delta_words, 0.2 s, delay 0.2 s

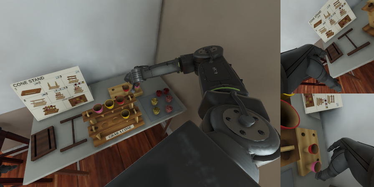R -55 529 504, 23 91 34, -84 1 54, 45, tips 13 0 105, 13 79 105, 5 36 62, -8 34 55, -18 32 50. L -471 511 -6, 0 100 0, 57 0 -82, 81, tips 13 10 103, 18 -89 104, 3 -89 105, -11 -90 102, -24 -88 86. Base. Head -34 52. Camera 774, 0 78 62, 100 0 0

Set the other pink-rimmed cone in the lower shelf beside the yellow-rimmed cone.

R right 20 down 61 away 88 tipnear 3 cw 13 tipleft 3 close 1t500500500i500500500m500500500r500500500l500500500 L right 0 tipaway 0 B500500500 E501500
